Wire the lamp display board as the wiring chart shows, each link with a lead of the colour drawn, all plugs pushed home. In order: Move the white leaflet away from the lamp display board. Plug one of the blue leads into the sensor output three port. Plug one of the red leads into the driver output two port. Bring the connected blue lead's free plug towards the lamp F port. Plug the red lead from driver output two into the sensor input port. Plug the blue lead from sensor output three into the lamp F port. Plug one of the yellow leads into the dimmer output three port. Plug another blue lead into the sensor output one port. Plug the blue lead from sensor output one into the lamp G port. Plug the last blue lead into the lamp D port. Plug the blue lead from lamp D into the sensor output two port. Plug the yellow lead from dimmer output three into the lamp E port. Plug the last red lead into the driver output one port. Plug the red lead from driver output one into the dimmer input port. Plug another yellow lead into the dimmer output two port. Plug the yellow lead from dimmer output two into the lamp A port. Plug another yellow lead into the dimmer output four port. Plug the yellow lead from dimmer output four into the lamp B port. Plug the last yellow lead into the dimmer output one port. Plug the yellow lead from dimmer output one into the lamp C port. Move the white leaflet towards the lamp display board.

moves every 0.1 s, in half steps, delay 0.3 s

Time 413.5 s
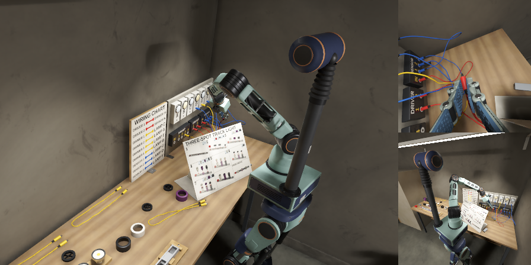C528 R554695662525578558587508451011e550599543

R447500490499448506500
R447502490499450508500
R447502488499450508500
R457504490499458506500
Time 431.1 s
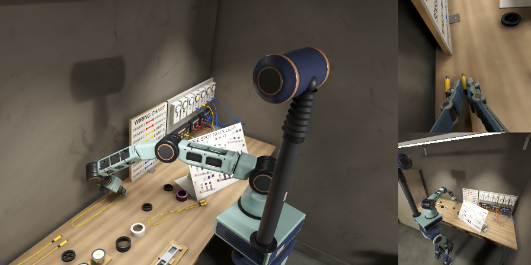C528 R432754548527578557590500457010e488656496

R501454496494488501500
R501448494492484500500
R501442492492482500500e524426515
R500434492492478500500e530420516
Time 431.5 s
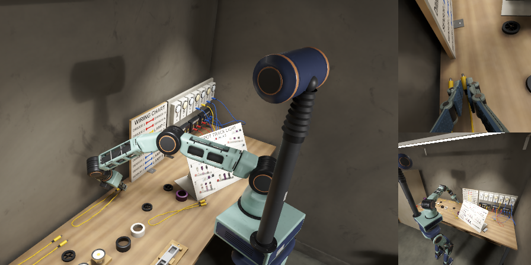C528 R432746547524579556592499462010e489648496

R500426492492474500500e536416513
R500416490492472500500
R500410488492470500500
R500400488492466500500
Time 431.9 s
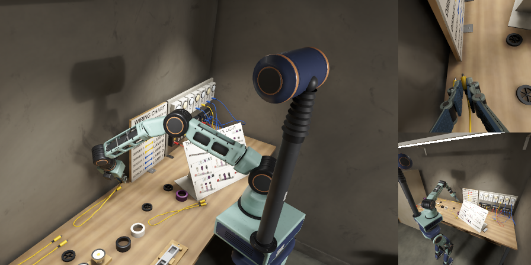C528 R432731545513583555598498480010e497626499

R503396486494462501500
R501390486496458501500
R501388486496458501500e578424507
R501388486498458502500e580432505
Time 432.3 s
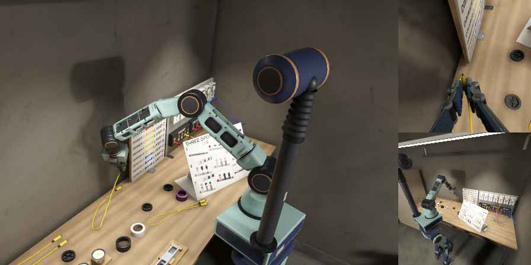C528 R432713543500585552600499502010e505611500

R501388486500458502500e580436499
R501388484502458502500e577444492
R499390485503462505500e574452488
R500392488505464505500e570460485
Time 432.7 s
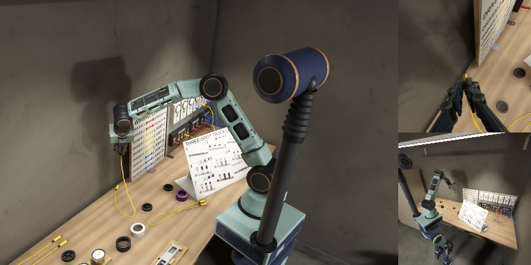C528 R432689540482586548594501534010e522593500

R500392488505466505500
R500394488506470503500
R500394490507472503500
R500398492507474505500
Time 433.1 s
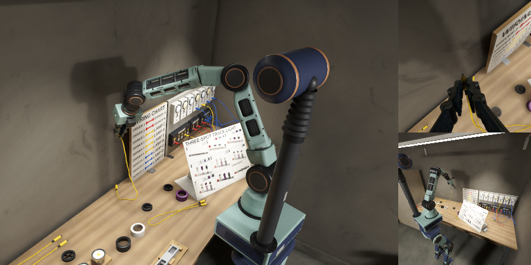C528 R433665537466584543581502559010e538583497

R500402492505478505500
R500402492506480503500
R500406492504482503500
R499414494504486503500
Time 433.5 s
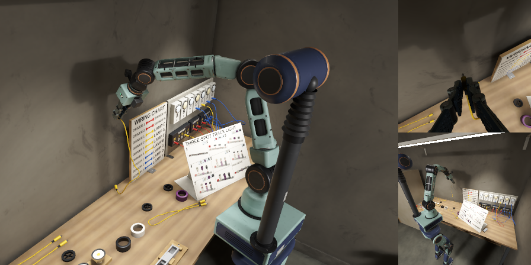C528 R433639534454580539565501576010e551576492

R501422494502490502500
R501430496502492500500
R500436498502492500500
R498446498500494500500
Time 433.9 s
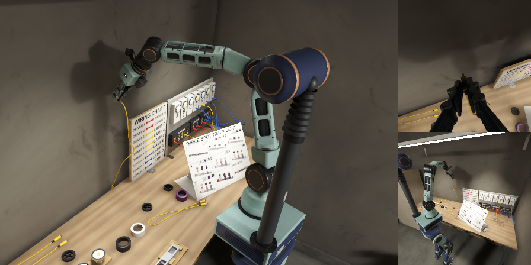C528 R433622533449578536557500582010e554575490

R498452498500496500500
R498456498500496500500
R500462498
R500468498500498500500
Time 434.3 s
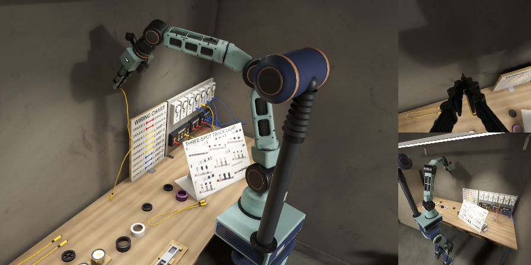C528 R433607532447578533552500585010e553576491

R500476498500498500500
R500482500
R500486500
hold
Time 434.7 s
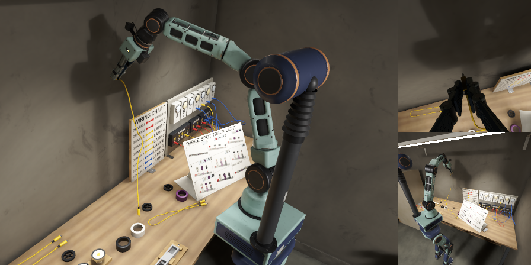C528 R433600531446578532551500586010e551576492

hold
R500500500500498500500
hold
hold
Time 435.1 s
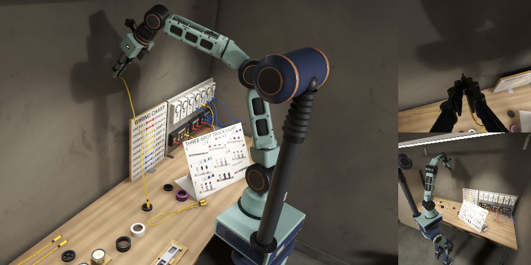C528 R433598531446578532551500586010e551577492

hold
hold
hold
hold
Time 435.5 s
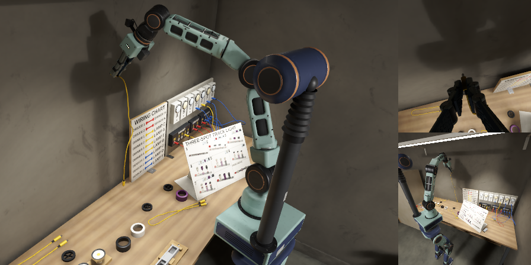C528 R433598531446578531550500587010e551577492

hold
hold
hold
hold
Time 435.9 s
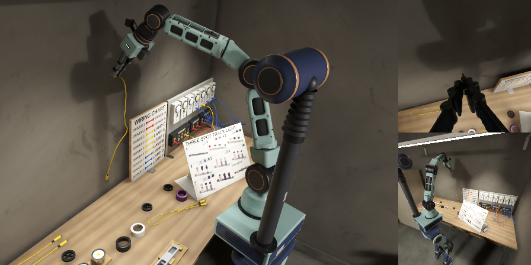C528 R433598531446578531550500587010e551576492

hold
hold
hold
hold
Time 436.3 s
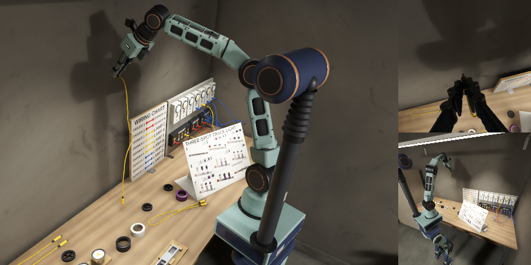C528 R433598531446578531550500587010e551576492

hold
hold
hold
hold
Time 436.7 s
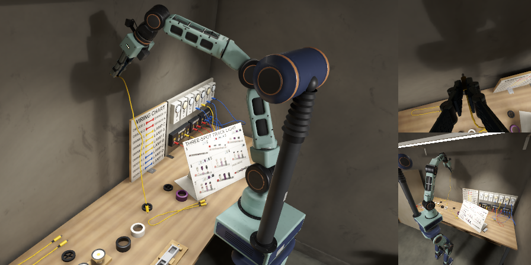C528 R433598531446578531550500587010e551576492

hold
hold
hold
hold
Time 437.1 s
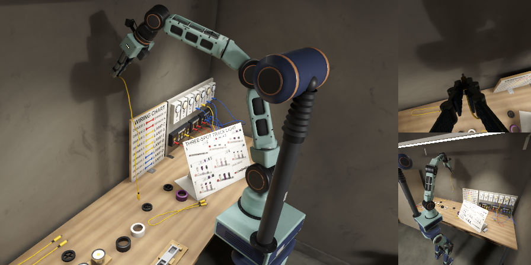C528 R433598531446578531550500587010e551576492

hold
hold
hold
hold
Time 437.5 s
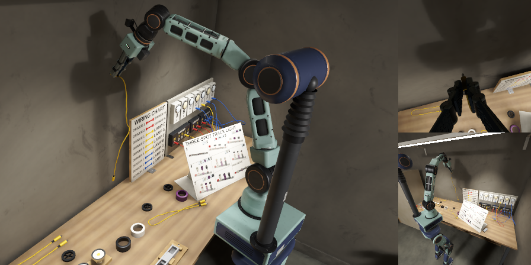C528 R433598531446578531550500587010e551576492

hold
hold
hold
hold
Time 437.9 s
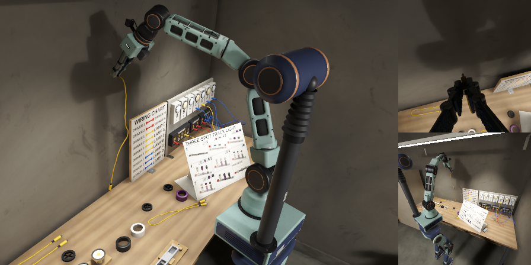C528 R433598531446578531550500587010e551576492

hold
hold
hold
hold
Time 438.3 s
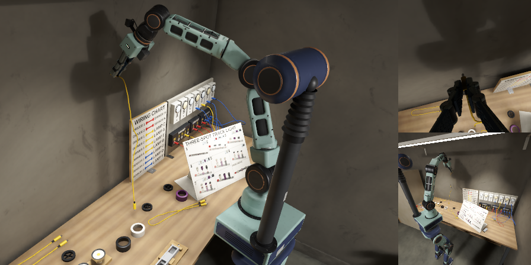C528 R433598531446578531550500587010e551576492

hold
hold
hold
hold
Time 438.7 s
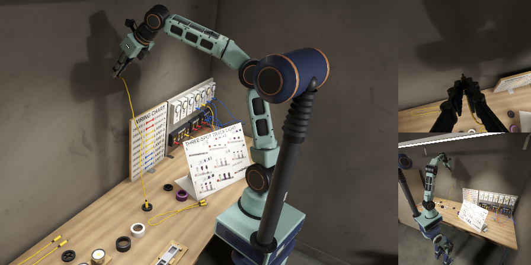C528 R433598531446578531550500587010e551576492

hold
hold
hold
hold
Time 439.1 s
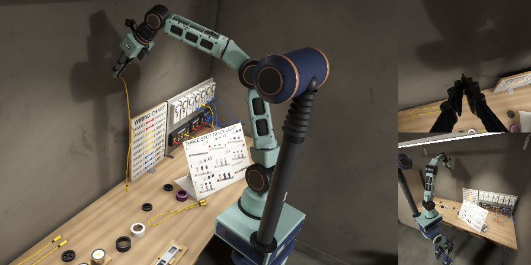C528 R433598531446578531550500587010e551576492

hold
hold
hold
hold
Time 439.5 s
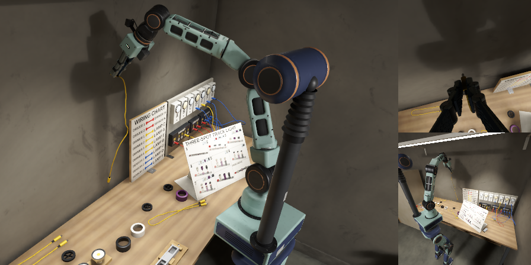C528 R433598531446578531550500587010e551576492

hold
hold
hold
hold
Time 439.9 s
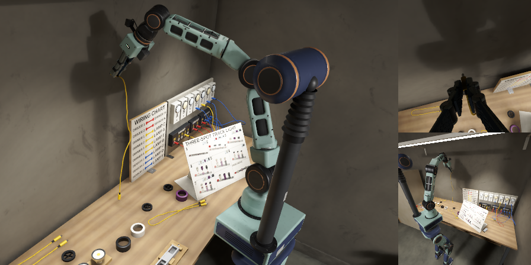C528 R433598531446578531550500587010e551576492

hold
hold
hold
hold
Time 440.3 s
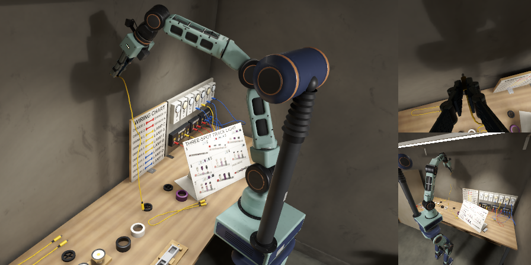C528 R433598531446578531550500587010e551576492

hold
hold
hold
hold
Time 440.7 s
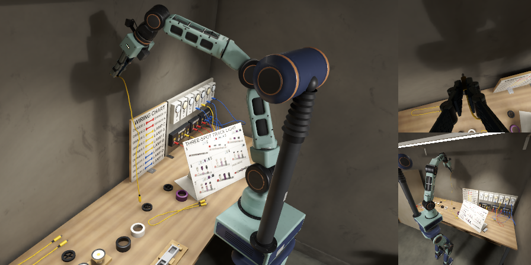C528 R433598531446578531550500587010e551576492

hold
hold
hold
hold
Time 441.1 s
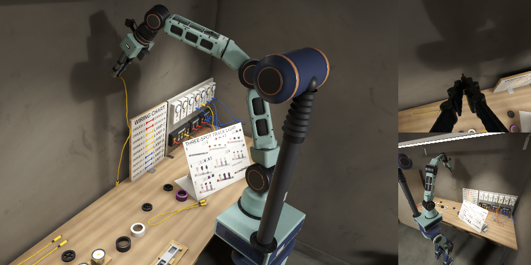C528 R433598531446578531550500587010e551576492

hold
hold
hold
hold
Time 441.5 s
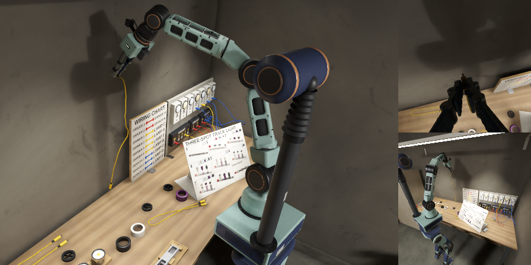C528 R433598531446578531550500587010e551576492

hold
hold
hold
hold
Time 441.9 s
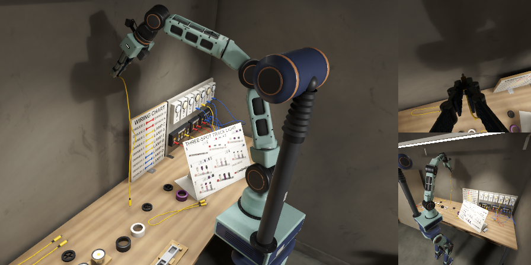C528 R433598531446578531550500587010e551576492

hold
hold
hold
hold
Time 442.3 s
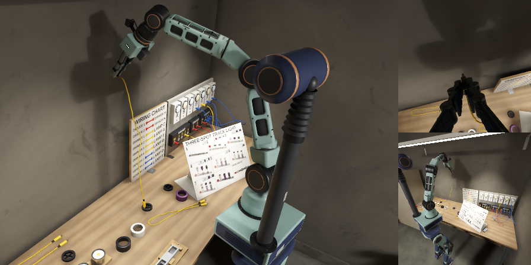C528 R433598531446578531550500587010e551576492

hold
hold
hold
hold
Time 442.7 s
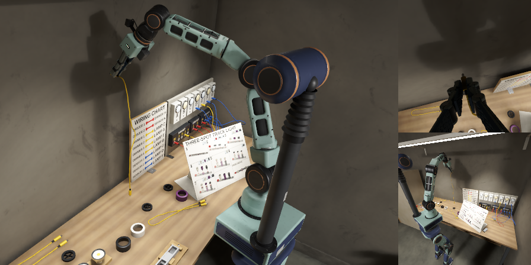C528 R433598531446578531550500587010e551576492

hold
hold
hold
hold
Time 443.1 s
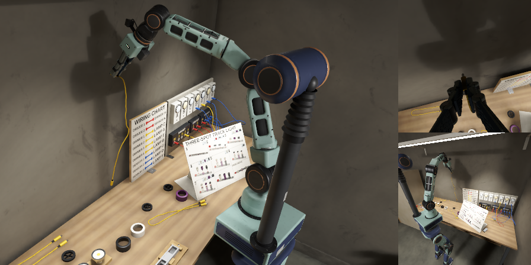C528 R433598531446578531550500587010e551576492

hold
hold
hold
hold
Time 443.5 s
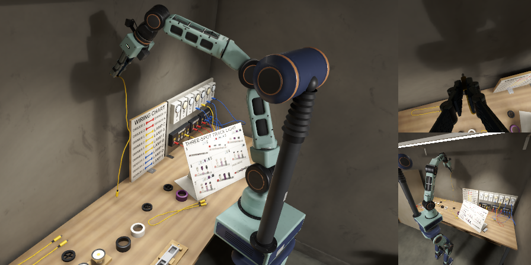C528 R433598531446578531550500587010e551576492

hold
hold
hold
hold
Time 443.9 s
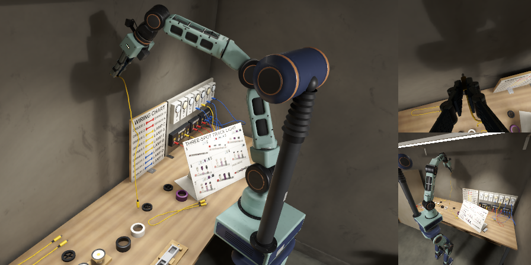C528 R433598531446578531550500587010e551576492

hold
hold
hold
hold
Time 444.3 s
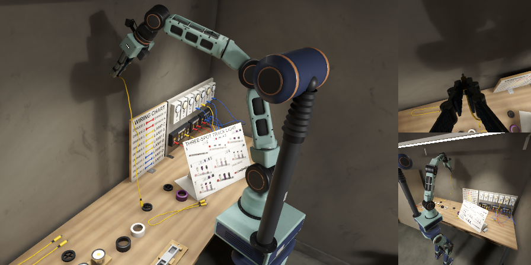C528 R433598531446578531550500587010e551576492

hold
hold
hold
hold
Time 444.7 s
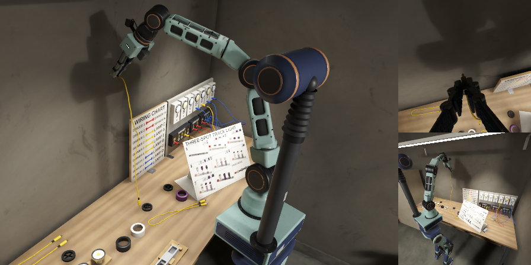C528 R433598531446578531550500587010e551576492

hold
hold
hold
hold
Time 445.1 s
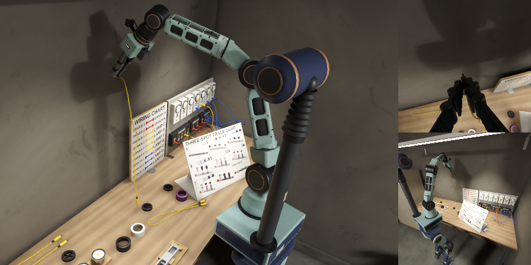C528 R433598531446578531550500587010e551576492

hold
hold
hold
hold
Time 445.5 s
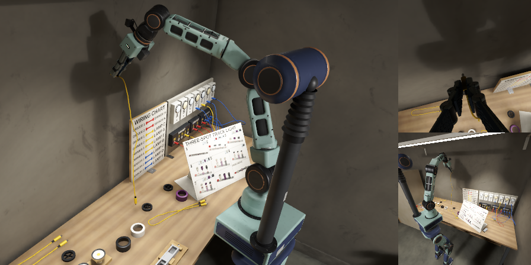C528 R433598531446578531550500587010e551576492

hold
hold
hold
hold
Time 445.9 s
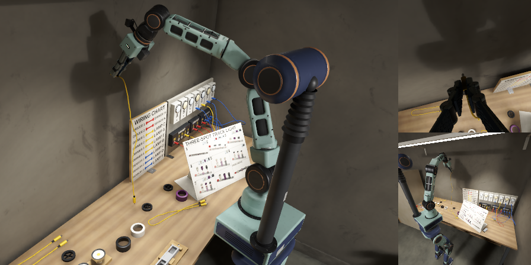C528 R433598531446578531550500587010e551576492

hold
hold
hold
hold
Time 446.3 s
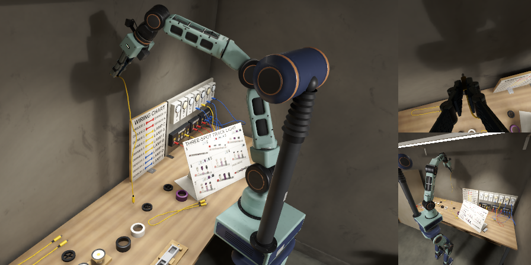C528 R433598531446578531550500587010e551576492

hold
hold
hold
hold
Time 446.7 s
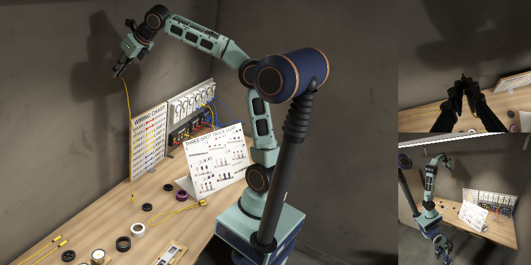C528 R433598531446578531550500587010e551576492

hold
hold
hold
hold
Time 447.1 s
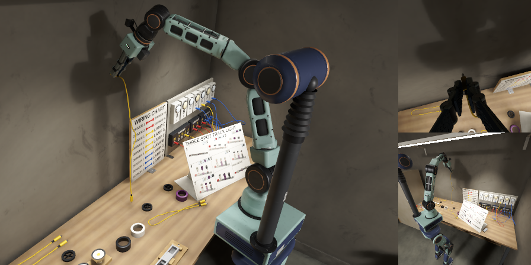C528 R433598531446578531550500587010e551576492

hold
hold
hold
hold
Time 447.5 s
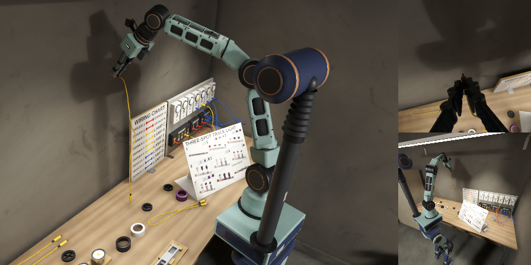C528 R433598531446578531550500587010e551576492

hold
hold
hold
hold
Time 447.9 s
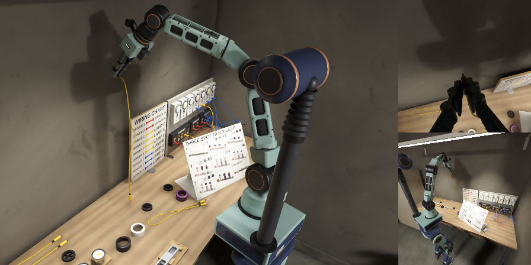C528 R433598531446578531550500587010e551576492

hold
hold
R503502505e505500507
R506502511
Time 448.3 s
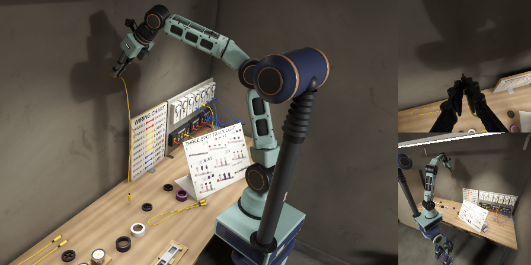C528 R433598531446578531550500587010e551576492

R510504522
R513506527
R518508536
R520510543
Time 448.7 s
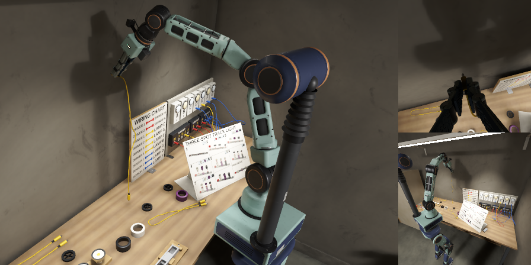C528 R434599534446578531550500587010e552576494

R523510549
R526512556
R533516563
R536516570
